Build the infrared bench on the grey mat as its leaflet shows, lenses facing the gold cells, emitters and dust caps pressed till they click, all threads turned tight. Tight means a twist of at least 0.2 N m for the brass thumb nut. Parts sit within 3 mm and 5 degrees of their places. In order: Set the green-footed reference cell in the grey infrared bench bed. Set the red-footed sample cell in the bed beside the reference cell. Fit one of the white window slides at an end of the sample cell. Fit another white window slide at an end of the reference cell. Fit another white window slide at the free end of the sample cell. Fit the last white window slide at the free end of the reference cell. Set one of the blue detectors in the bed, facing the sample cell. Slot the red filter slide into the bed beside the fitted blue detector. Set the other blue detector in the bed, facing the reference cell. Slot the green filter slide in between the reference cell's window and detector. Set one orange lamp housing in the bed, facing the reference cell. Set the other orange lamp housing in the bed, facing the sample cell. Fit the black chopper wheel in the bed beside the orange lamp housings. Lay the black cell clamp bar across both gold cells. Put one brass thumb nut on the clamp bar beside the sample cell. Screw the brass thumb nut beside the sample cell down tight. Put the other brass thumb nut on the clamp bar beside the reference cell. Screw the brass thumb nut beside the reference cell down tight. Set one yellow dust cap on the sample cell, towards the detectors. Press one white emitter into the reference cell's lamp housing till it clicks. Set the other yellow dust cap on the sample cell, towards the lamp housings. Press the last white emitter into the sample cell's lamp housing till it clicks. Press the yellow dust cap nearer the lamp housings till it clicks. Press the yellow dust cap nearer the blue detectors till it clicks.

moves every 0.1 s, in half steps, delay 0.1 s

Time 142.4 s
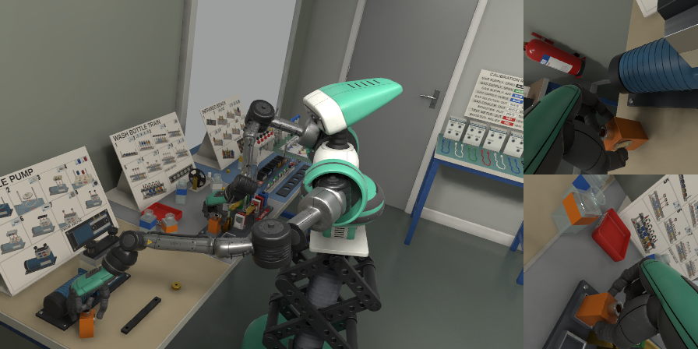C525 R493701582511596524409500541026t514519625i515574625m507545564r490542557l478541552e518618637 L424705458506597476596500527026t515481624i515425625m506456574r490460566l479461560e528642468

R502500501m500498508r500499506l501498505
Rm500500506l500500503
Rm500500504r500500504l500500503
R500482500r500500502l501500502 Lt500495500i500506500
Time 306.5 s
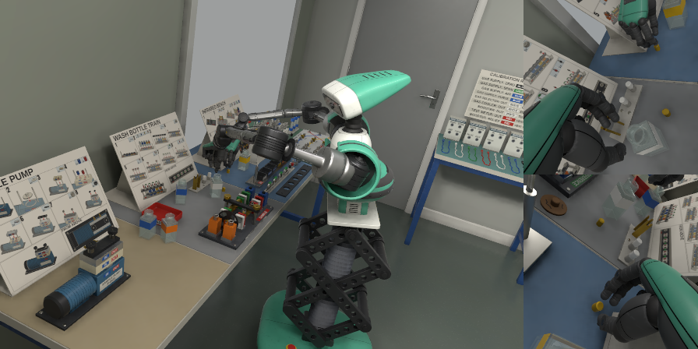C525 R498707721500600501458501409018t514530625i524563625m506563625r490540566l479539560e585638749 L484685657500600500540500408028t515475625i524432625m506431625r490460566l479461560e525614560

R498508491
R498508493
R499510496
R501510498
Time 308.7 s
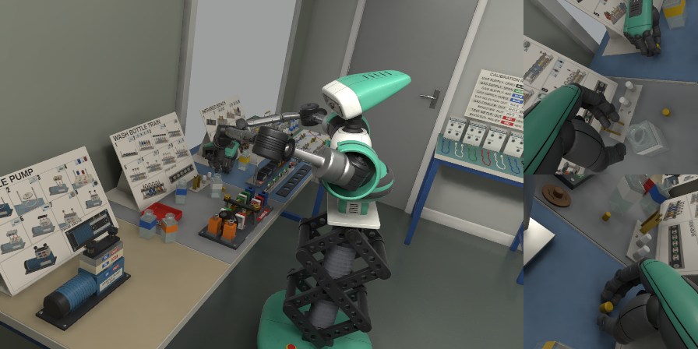C525 R497715719500600500459500409018t515530624i524563625m506563625r490540566l479539560e583641748 L484685657500600500540500408030t515476625i524428626m506433624r490460566l479461560e525614560

Lt500529500i495472500m499525462
Rt500500501m500501500 Lt500528497i495474496m500517461
Lt500519497i494485496m501503474
Lm501501489
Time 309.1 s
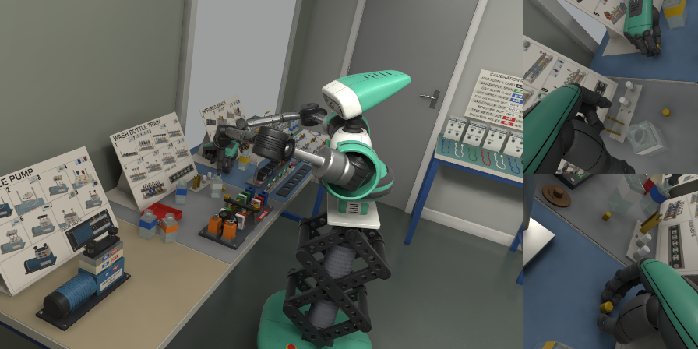C525 R497715719500600500459500409018t515530625i524563625m506563625r490540566l479539560e583641748 L484685657500600500540500408066t515509624i517399625m506457580r490460566l479461560e525614560

Lm501500495
Lm500500497
hold
Lm500500499
Rt500500499
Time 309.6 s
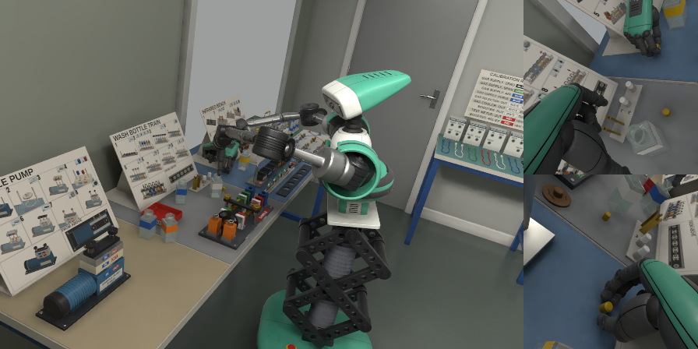C525 R497715719500600500459500409018t515531624i524563625m506564625r490540566l479539560e583641748 L484685657500600500540500408071t515512623i515395624m506457574r490460566l479461560e525614560

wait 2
R504498501t500501500i500498500m500498500 L495494509500498500500t500493502i500502501
R503496503t500503501i500495500m500495500 L492492520500494500500t500487501i500508501
R503496503m500495500 L490494526500494500500t500484501i500512501
Rt500504500i500495500m500495500 L488496526500494500500t500488500i500513500
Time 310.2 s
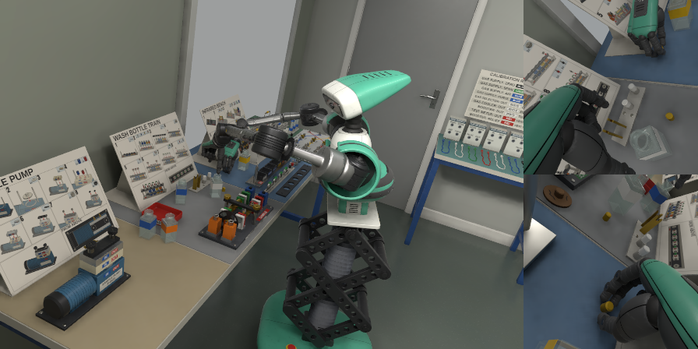C525 R498714719500600500459500409012t515533625i524559625m506559625r490540566l479539560e584641748 L482684660500600500542500409054t515499625i515404625m506457574r490460566l479461560e525614563

Rt500505500i500495500m500495500 L488500526500494500500t500489500i500512500
Rt500504500i500495500m500494500 L488502526500492500500t500488500i500513500
Rt500500499i500496500m500500499 L488504526500492500500t500488500i500513500
R501496498t500508497i499497498m500496497r500500499l500500499 L488504526500492500500t500490500i500512500
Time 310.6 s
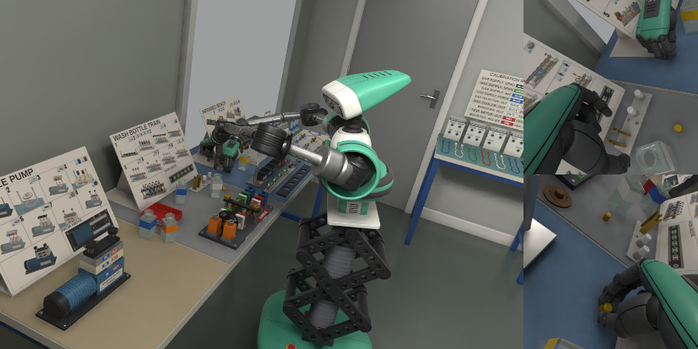C525 R498714719500600500459500409007t515533625i524555626m507556626r490540566l479539560e584641748 L480685666500600500547499412031t515485625i515421625m506457574r490460566l479461560e524615570

R501472498t501515495i498495498m499494497r500500497l500500497 L488506526501494502500t500491500i500512500
R501440496t502517495i498495498m499493497 L488508526501494502500t500492500i500505500
R502406486t501513496i499495498r500500497l501500497 L489510524500494500500t500497500i500505500
R507388471r500500497 L489512522500494500500t500497500
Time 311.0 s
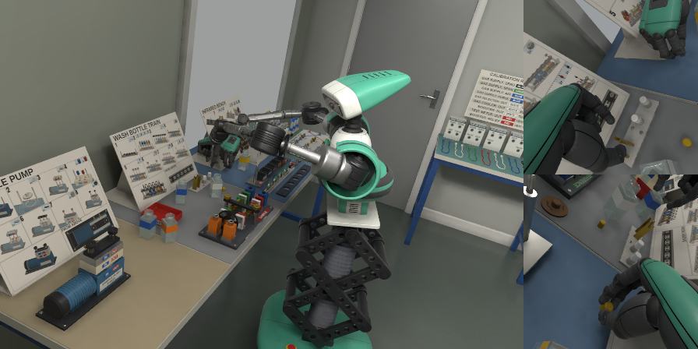C525 R498703718500600500459500409004t516537624i524555626m506556625r490540563l479539557e586638750 L477686672500600500551500414017t515476625i515431625m506457574r490460566l479461560e524617576

R513390450i498493497r500500497l501501498e515466507 L489512522500494500500t500497499i500506499m500500499e501504532
R516408434t500513495r500500497l500500498e507470504 L489514522500494500500t500498500i500501500m500499500
R516446432t500515495i498492497m500492496r500500497l500500498e504482501 L489516522500494500500
R515482442t501516494l500500498 L490520520501494502500m500500501
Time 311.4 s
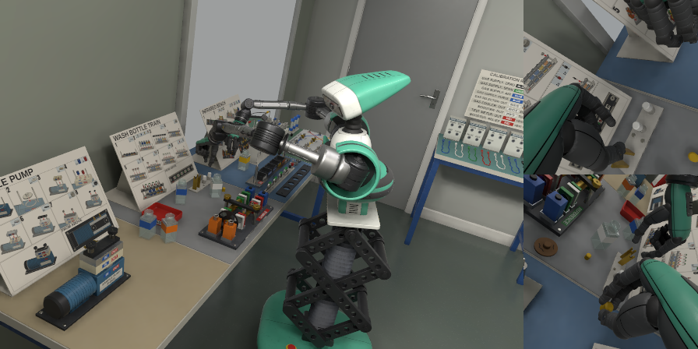C525 R501685706500600501459501409004t516537624i524555625m506556625r490540559l479540554e588632751 L475690676501600499555499416014t515474624i515433625m506456574r490460566l479461560e524619583

R508496467t500513496i498493498m500493497r500501498l500501498 L490518518501494502500
R505502489t500510497i498494498m500494498l500501498 L493524515500496500500
L494524513500496500500
R500500500r499501499l500501499 L496526513
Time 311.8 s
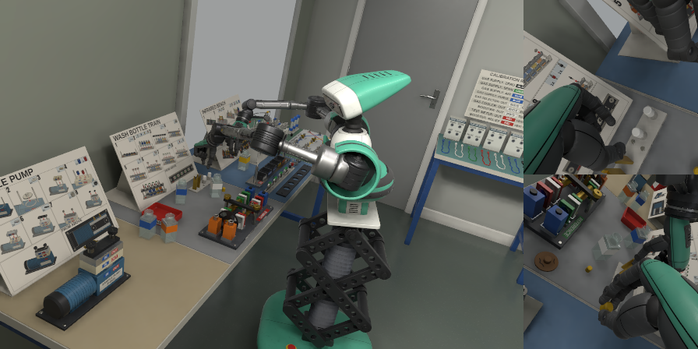C525 R502684702500600500459500409005t516536624i523555626m506556626r490541557l478541552e589632751 L473695680500600500558500418014t515474625i515433625m506457575r490460566l479461560e525622588

Rt500511496 L495526509
L496528505500498500500
Rr500502499 L499528504
L499524502
